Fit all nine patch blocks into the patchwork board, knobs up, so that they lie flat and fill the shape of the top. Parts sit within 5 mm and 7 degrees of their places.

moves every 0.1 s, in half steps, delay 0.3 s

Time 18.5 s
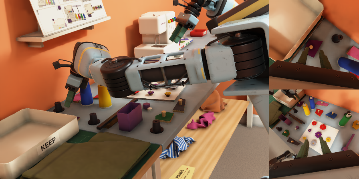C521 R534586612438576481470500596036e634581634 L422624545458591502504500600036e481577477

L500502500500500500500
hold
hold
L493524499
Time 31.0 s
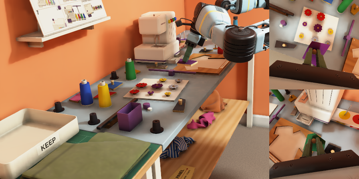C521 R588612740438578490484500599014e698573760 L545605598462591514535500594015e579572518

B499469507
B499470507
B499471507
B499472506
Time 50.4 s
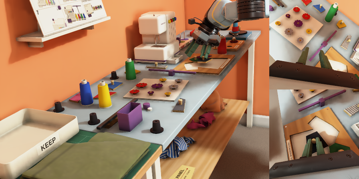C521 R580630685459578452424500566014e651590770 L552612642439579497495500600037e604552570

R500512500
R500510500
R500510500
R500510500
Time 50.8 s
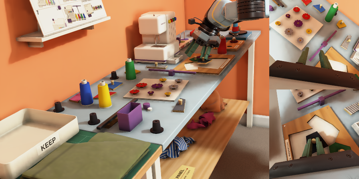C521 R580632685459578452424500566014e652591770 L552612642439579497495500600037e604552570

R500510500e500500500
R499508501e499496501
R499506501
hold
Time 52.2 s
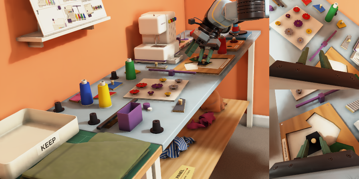C521 R580635685459578452424500566036e652592770 L552612642439579497495500600037e604552570

R506448517500506500500 L437476459500518500500
R511440540500514500500 L417484444500526500500
R522446576499524499500 L410492432500530500500
R530456605499532499500 L416500423499534499500
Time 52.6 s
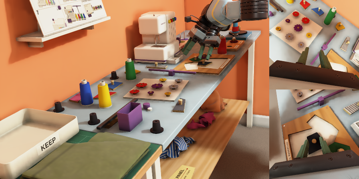C521 R581626688457577454427500568036e652589772 L542607635440580503506500600037e607553566

R535462620500536500500 L427508415499536499500e527510473
R536466619500538500500 L438514409500536500500
R533470613500536500500e565478568 L452518406500536500500
R532472609500534500500e563478558 L467522406499536499500
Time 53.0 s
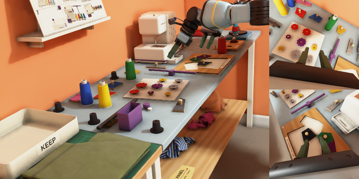C521 R586617707448577464443500582036e661584788 L526608620443580516528500596037e613556559

R532474612500536500500e566480556 L479524402499536499500
R535476615500538497500e570484551 L491526400497536500500
R535472618501538499500e572478547 L503526395497536500500
R536474622500538500500e580480544 L518526393499538499500
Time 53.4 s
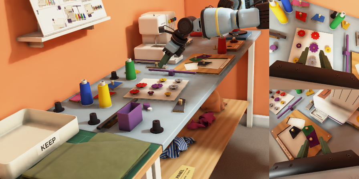C521 R594611732439577479467500595036e676580802 L518612599450581531552499585037e617559555

R537476626500538500500e579478537 L532528393499536499500
R537476626500538500500 L542522397499534501500
R539478625500540500500 L549522404499530501500
R539480625501540499500 L550520417500526500500
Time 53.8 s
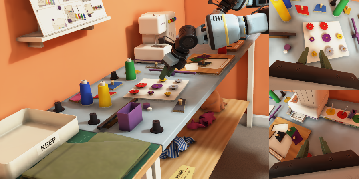C521 R602605759436577497496500600036e693576811 L521618575461582542573500569037e619563553

R536482619501538499500 L541522439499520499500
R532486609500534500500e557482509 L526526463499514499500
R526488592501528501500e549482507 L511522483499508499500
R521492569501522501500 L504512496
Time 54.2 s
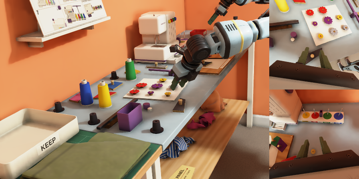C521 R611600786438577516525500597036e709572816 L531622557469582549585500553037e621565551

R513496538500514500500 L500506500
R504496516
hold
hold
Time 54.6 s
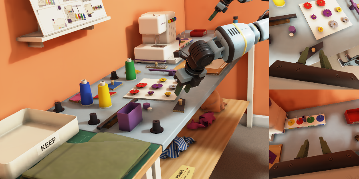C521 R616598801441577526542501591036e717570817 L533626555471582550586500550037e620566552

hold
hold
L499524504
L496548510
L494554514
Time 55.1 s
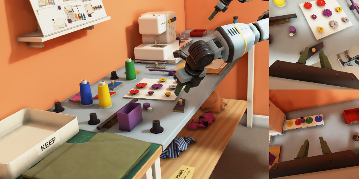C521 R616598801441577526542500591036e717570817 L533626555471582550586500550037e620566552

L494542514
L496522507
hold
L500500500
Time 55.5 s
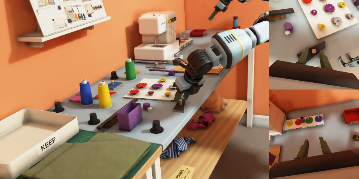C521 R616598801441577526542500591036e717570817 L532636557471582550586500550037e617569555

hold
L500500500500500500464
hold
hold
hold
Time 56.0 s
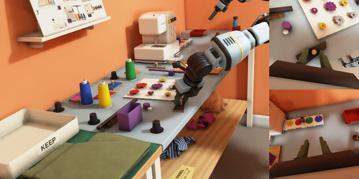C521 R616598801441577526542500591036e717570817 L531636558471582549586500550035e617569555

L499496501
L499468504
L499440513500498500500
L498436541500492500500
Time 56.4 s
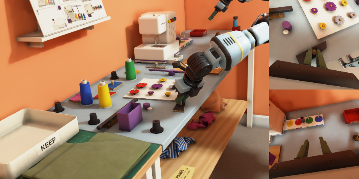C521 R616598801441577526542500591036e717570817 L531636558471582549586500550015e617569555

L495444572500484500500
L491458596500478500500
L492470612501476501500
L498480620501474501500
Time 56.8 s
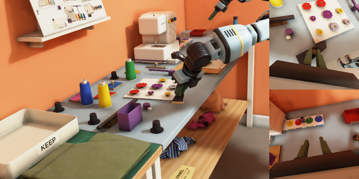C521 R616598801441577526542500591036e717570817 L531624567468582547583500556015e623565550

L504484623500472500500
L511490622501472499500
Re501500501 L518492620503470500500e482488513
L525496619500470500500
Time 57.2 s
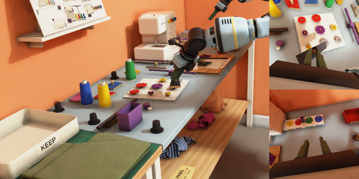C521 R616598801441577526542500591036e717570817 L530619589460582541572501569015e625564548

L528496619500470500500
L533502616501470499500
L539502613501468499500
L545502611500468500500e440480556
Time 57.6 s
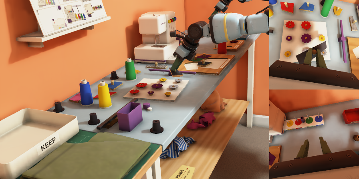C521 R616598801441577527542500591036e717570817 L534618615452582531556501583015e619562553

L549502609500468500500e436476569
L555502606501468499500e434480582
L560504604501468499500e434486596
L566504601500470500500e439488606
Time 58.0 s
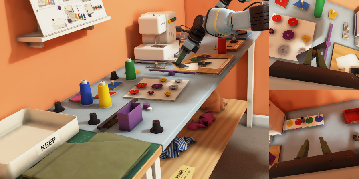C521 R616598801441577527542500591036e717570817 L543618640446582520535501594015e607558565

L570506599500470500500e447492617
L574506595500470500500e454494624
L577504592503470500500e465498633
L583508587501470499500e475506631
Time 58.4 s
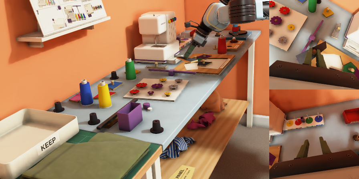C521 R616598801441577527542500591036e717570817 L557619663443582507513501599015e594555588

R501502499 L589506584500470500500e486510637
L594504578500472500500e499514636
L599502574501472499500e512496632
L594512564501474499500e522492622
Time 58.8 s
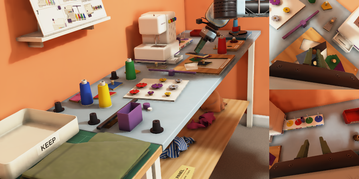C521 R616599801441577526542500591036e717570817 L574620683443582494490501600015e588556618

L586522556500478500500e532486615
L559536540500486500500e528500585
L531548520500492500500e515518547
L508538506
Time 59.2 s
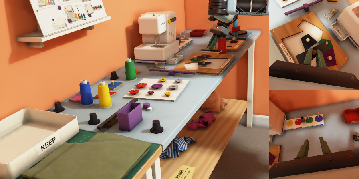C521 R616598801441576527542500591036e717570817 L595622698445582483470500596015e593555645

L501520501
hold
L500502500
hold
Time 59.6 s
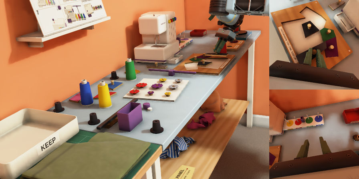C521 R616598801441577526542500591036e717570817 L601630702446582480465500594015e595558651

hold
hold
L499502499
L497502494500498500500
L494502491
